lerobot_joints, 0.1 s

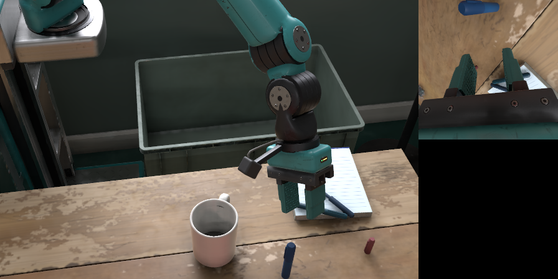R joints 39 57 86 23 13 -86, 630 -550 104, 4 -51 -86, -60 67 -43, 39. Torso joints 679. Camera 413 -1017 743, 9 71 -70, 99 -14 -1
{"j1.pos": 38.8, "j2.pos": 57.5, "j3.pos": 85.7, "j4.pos": 22.6, "j5.pos": 13.2, "j6.pos": -86.2, "grip.pos": 42, "t1.pos": 679.2}

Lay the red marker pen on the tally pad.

{"j1.pos": 37.8, "j2.pos": 57.5, "j3.pos": 85.5, "j4.pos": 20.0, "j5.pos": 15.2, "j6.pos": -66.1, "grip.pos": 42, "t1.pos": 679.3}
